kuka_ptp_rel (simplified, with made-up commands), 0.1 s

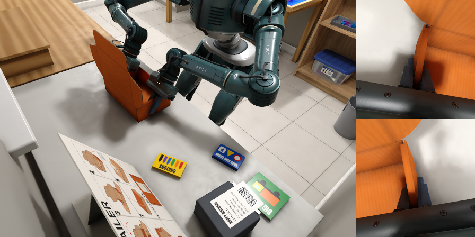R joints 65 37 -83 116 37 -85 80, 480 -114 22, 55 -1 -84, -2 -100 -1, 9. L joints 70 38 -87 117 37 -82 81, 484 111 31, 58 -1 -81, -2 -100 0, 10. Torso joints 266. Base. Camera 861 638 653, -49 -49 -72, -74 67 5

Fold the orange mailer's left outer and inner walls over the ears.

R: PTP_REL {A1 -0.04, A2 -0.02, A3 -0.02, A4 -0.06, A5 -0.04, A6 0.06, A7 0.00}
R: GRIP(7.7)
L: PTP_REL {A1 -0.17, A2 -0.03, A3 -0.08, A4 -0.13, A5 -0.20, A6 0.15, A7 0.02}
L: GRIP(6.7)
